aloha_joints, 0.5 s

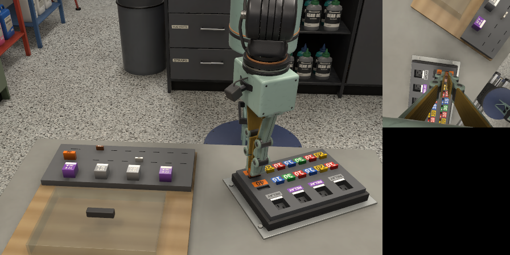R joints 6 64 74 0 43 -121, 977 -101 74, 0 0 -100, -91 -42 0, 7. Torso joints 285. Base. Camera 1729 -198 659, -84 -5 -55, -6 100 0
[0.107, 1.115, 1.285, 0.002, 0.747, -2.108, 0.04, 0.285, 0.000, 0.000, 0.000]

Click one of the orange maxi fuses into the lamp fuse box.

[0.107, 1.139, 1.280, 0.003, 0.726, -2.109, 0.00, 0.284, 0.000, 0.000, 0.000]
